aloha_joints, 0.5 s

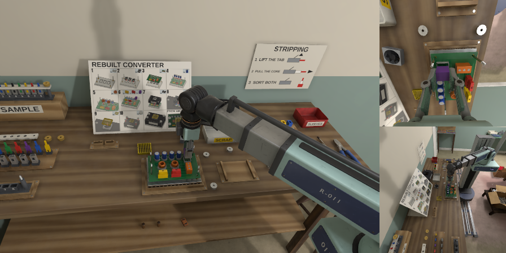R joints 51 91 80 78 0 -91 -51, 440 -479 91, -1 0 -100, 0 100 0, 27. Torso joints 660. Base. Camera 595 152 753, -18 -74 -64, -98 16 9
[0.885, 1.584, 0.080, 0.078, -0.005, -1.587, -0.884, 0.28, 0.660, 0.000, 0.000, 0.000]

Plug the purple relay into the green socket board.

[0.885, 1.558, 0.080, 0.078, -0.005, -1.561, -0.883, 0.00, 0.660, 0.000, 0.000, 0.000]
